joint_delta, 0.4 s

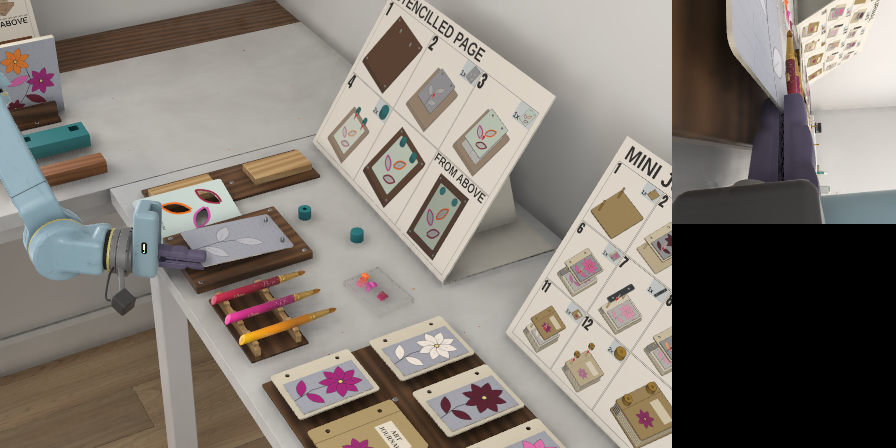R joints -60 63 -40 135 -138 67 94, 528 50 29, 84 -54 -9, 10 -1 99, 1. Torso joints 445. Camera 87 -1064 935, 42 70 -58, 86 -50 2

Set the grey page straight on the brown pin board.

R500500500500500499499515
